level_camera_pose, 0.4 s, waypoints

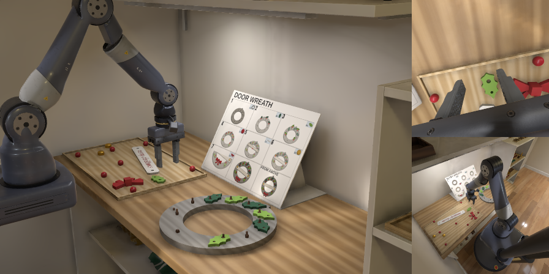R -137 572 1551, 0 100 -1, -79 0 -62, 53. Base. Camera 1460, -1 30 95, 100 3 0
R466643638500600499421500438053 B500500500

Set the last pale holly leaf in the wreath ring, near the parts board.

R457648646500600500421500439053
